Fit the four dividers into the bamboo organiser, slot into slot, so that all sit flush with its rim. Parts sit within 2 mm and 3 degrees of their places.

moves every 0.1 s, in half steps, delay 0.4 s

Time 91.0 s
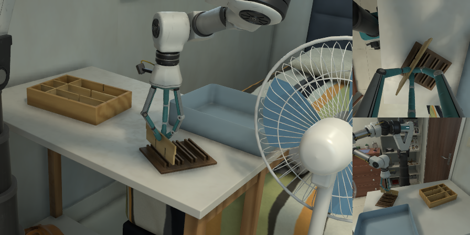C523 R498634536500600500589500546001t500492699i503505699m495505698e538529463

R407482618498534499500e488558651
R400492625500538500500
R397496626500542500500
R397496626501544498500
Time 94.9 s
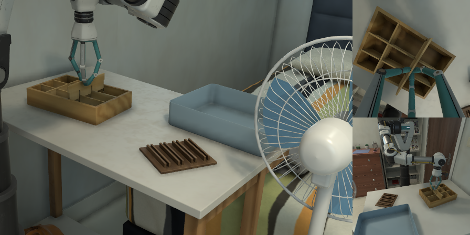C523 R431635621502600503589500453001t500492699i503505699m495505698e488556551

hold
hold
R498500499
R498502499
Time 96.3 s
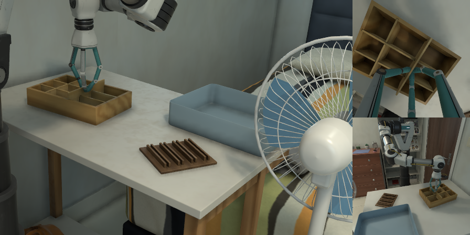C523 R431639621502600503589500453001t500492699i503505699m495505698e487557551

R498506499
R498512499
R497518501
R497520501
R498520499
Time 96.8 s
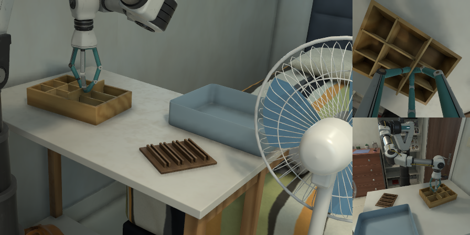C523 R431640621502600503589500454001t500492699i503505699m495505698e487558551

R498516499i479484488
R497510498
R497504498
hold
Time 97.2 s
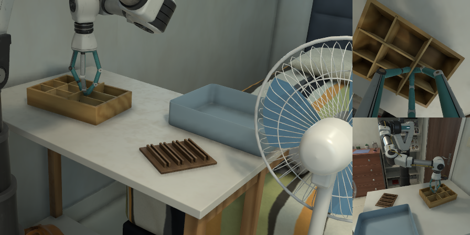C523 R431643621502600503589500454001t500492699i503505699m495505698e486559550

hold
R499500497t500510497i489492495m510493496
Rt500501500i500500501m500500501
R499498497t500499500i501500500m499500500
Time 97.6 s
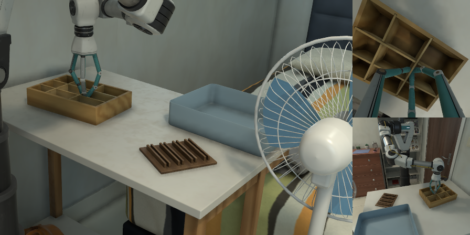C523 R431645621502600503589500454001t500492699i503504699m495505698e485559550

Rt500499500i501500500m499501500
Rt500498499i501500499m498500499
Rt500498499i502501499m498501499
Rt500498499i503501499
Rt500499500i502501500
R498486499t500494501i508503501m494502501
R498468499t500488501i513505501m489505502
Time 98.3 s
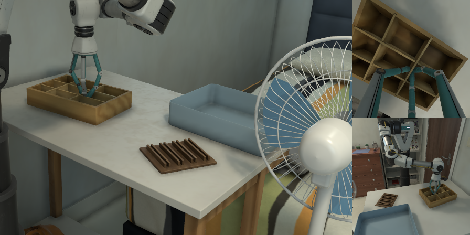C523 R432645621502600503589500454006t500489699i505506699m493506698e486559550

R502436497t500484501i516508501m484508502
R509404489t500483500i516508500m483509501
R526388476t500487500i513507500m486507500e550462490
R546390456497500501500t500492500
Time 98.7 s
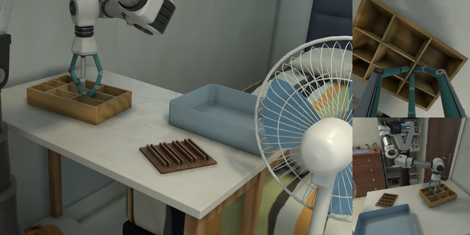C523 R432644621502600503589500454016t500484699i511508699m489508698e486559550

R565402438i504502500m496502500
R579416425494500501500
R584428421
R580436423494500501500
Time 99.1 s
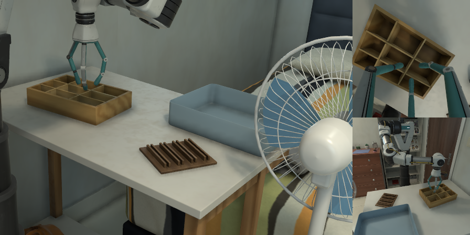C523 R434630619501600503589500454058t500464699i530518699m470518700e494553549

R567446436
R550458450
R531472468
hold
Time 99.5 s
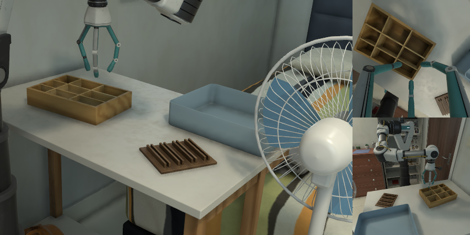C523 R447616608501600502589500454063t500462699i532519699m467519700e508548539

hold
hold
hold
hold
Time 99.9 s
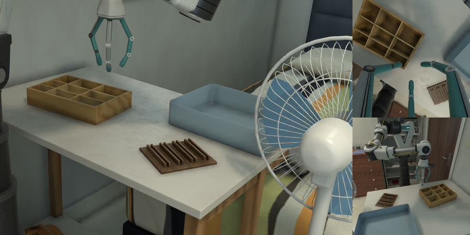C523 R455610600500600501589500454063t500462699i532519699m467519700e515545534

hold
hold
hold
hold
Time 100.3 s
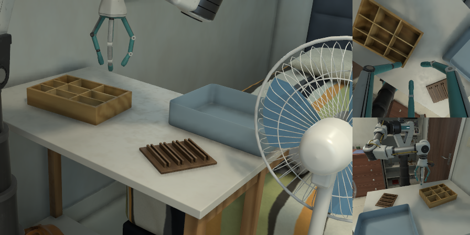C523 R456610599500600500589500454063t500462699i532519699m467519700e515545534

hold
hold
hold
hold
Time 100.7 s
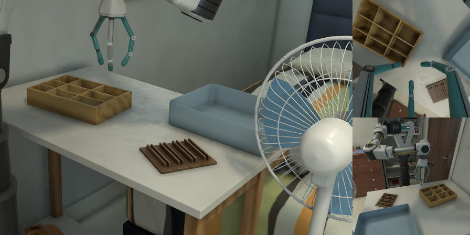C523 R456610599500600500589500454063t500462699i532519699m467519700e515545534

done
